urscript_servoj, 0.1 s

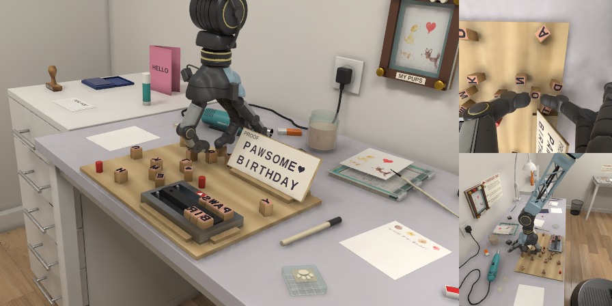R joints 9 43 5 108 -6 29 4, 687 -58 40, 0 1 -100, 100 -8 0, 16, tips 0 -21 158, 30 125 157, 0 19 160, -30 125 157. Torso joints 477. Base. Camera 75 -712 399, 66 65 -38, 72 -70 5
servoj([0.1601, 0.7546, 0.0835, 1.8918, -0.1072, 0.5014, 0.0775])
rq_move(227)
set_thumb([0.000, -0.021, 0.158])
set_index([0.030, 0.125, 0.157])
set_middle([0.000, 0.019, 0.160])
set_ring([-0.030, 0.125, 0.157])
set_torso([0.477])
set_base([0.000, 0.000, 0.0000])

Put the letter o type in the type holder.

servoj([0.1589, 0.7623, 0.0821, 1.8910, -0.1078, 0.4941, 0.0781])
rq_move(228)
set_middle([0.000, 0.018, 0.160])
set_base([0.000, 0.000, 0.0002])
